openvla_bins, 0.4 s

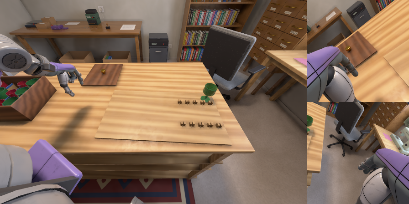R 419 138 102, 0 67 74, 50 -64 58, 96, tips 15 -12 123, 21 106 124, 4 106 125, -13 107 122. L -329 -62 479, 0 67 74, -7 74 -67, 40, tips 15 -9 124, 15 -84 126, 7 -44 74, -10 -40 66. Base. Head 30 48. Camera 459, 0 -67 -74

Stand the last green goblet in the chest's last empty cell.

128 128 128 128 128 128 255 128 128 128 128 128 128 128 128 128 128 128 128 222 121 134 128 164 170 104 128 128 128 128 128 128 128 128 128 128 128 128 128 128 128 128 128
